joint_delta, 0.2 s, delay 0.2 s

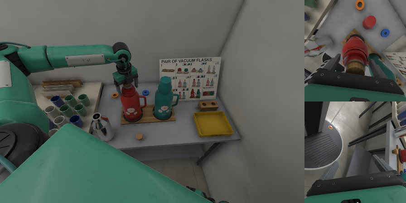R joints -33 8 -11 122 -133 81 -153, 218 -59 -6, -5 73 -68, 32 65 69, 110. L joints 87 70 -94 114 -94 84 110, 505 377 245, -1 0 -100, 91 -41 -1, 92. Torso joints 730. Base. Head 27 50. Camera 121 37 736, 57 29 -77, 45 -89 0

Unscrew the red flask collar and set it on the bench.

L499497499499497502502460 B500500500
